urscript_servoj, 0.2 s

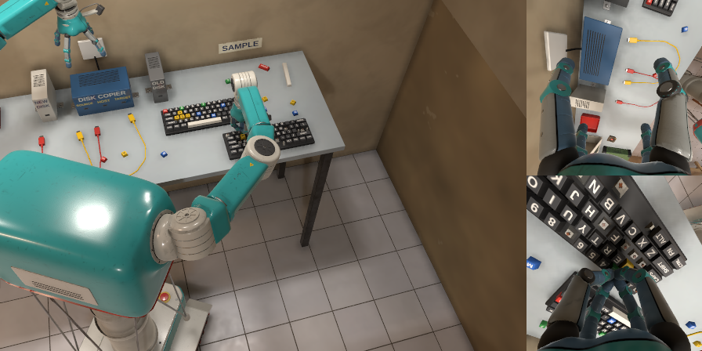R joints 72 33 -58 52 -106 89 89, 606 -241 861, 0 0 -100, -51 86 0, 2, tips 0 -8 122, 8 0 122, 0 7 122, -8 0 122. L joints 98 51 -68 66 -80 106 -52, 556 255 1120, 0 0 -100, 0 -100 0, 126, tips 0 73 123, 73 0 123, 0 -73 123, -73 0 123. Torso joints 427. Base. Camera -431 -525 2194, 54 11 -83, 26 -97 5
servoj([1.2589, 0.5737, -1.0206, 0.8995, -1.8499, 1.5481, 1.5602]) # right
rq_move(251) # right
set_thumb([0.000, -0.008, 0.122]) # right
set_index([0.008, 0.000, 0.122]) # right
set_middle([0.000, 0.007, 0.122]) # right
set_ring([-0.008, 0.000, 0.122]) # right
servoj([1.7185, 0.8895, -1.1852, 1.1593, -1.4023, 1.8426, -0.8992]) # left
rq_move(0) # left
set_thumb([0.000, 0.073, 0.123]) # left
set_index([0.073, 0.000, 0.123]) # left
set_middle([0.000, -0.073, 0.123]) # left
set_ring([-0.073, 0.000, 0.123]) # left
set_torso([0.427])
set_base([0.000, 0.000, 0.0000])

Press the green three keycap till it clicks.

servoj([1.2590, 0.5823, -1.0222, 1.0141, -1.8497, 1.5741, 1.6369]) # right
rq_move(166) # right
set_thumb([0.000, -0.029, 0.123]) # right
set_index([0.030, 0.000, 0.123]) # right
set_middle([0.000, 0.029, 0.123]) # right
set_ring([-0.030, 0.000, 0.123]) # right
servoj([1.7185, 0.8881, -1.1857, 1.1572, -1.4028, 1.8425, -0.9003]) # left
